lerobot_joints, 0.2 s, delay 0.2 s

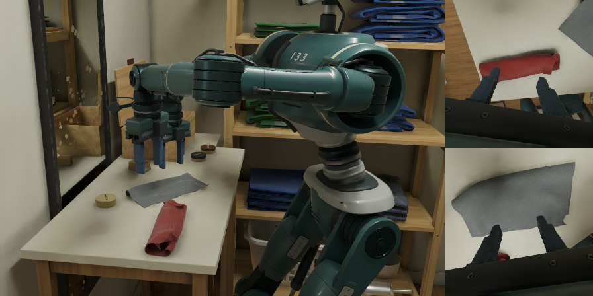R joints 69 60 -82 121 75 -86 117, 377 -241 91, 0 -1 -100, -84 -54 0, 56. L joints 96 12 -99 87 -83 83 -146, 458 -4 172, 0 0 -100, -64 -77 0, 60. Torso joints 409. Base. Camera 527 1045 542, -22 -93 -30, -97 22 2
{"right_j1.pos": 68.8, "right_j2.pos": 60.4, "right_j3.pos": -82.2, "right_j4.pos": 120.6, "right_j5.pos": 75.2, "right_j6.pos": -86.4, "right_j7.pos": 117.1, "right_grip.pos": 51, "left_j1.pos": 96.4, "left_j2.pos": 12.3, "left_j3.pos": -99.0, "left_j4.pos": 86.9, "left_j5.pos": -83.1, "left_j6.pos": 82.9, "left_j7.pos": -146.0, "left_grip.pos": 54, "t1.pos": 408.7, "forward.pos": 0.0, "left.pos": 0.0, "turn_left.pos": 0.0}

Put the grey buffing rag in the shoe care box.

{"right_j1.pos": 64.5, "right_j2.pos": 58.0, "right_j3.pos": -86.8, "right_j4.pos": 113.5, "right_j5.pos": 69.6, "right_j6.pos": -78.9, "right_j7.pos": 115.8, "right_grip.pos": 48, "left_j1.pos": 96.3, "left_j2.pos": 12.3, "left_j3.pos": -99.1, "left_j4.pos": 86.9, "left_j5.pos": -83.2, "left_j6.pos": 82.8, "left_j7.pos": -146.0, "left_grip.pos": 54, "t1.pos": 409.7, "forward.pos": 0.0, "left.pos": 0.1, "turn_left.pos": 0.0}
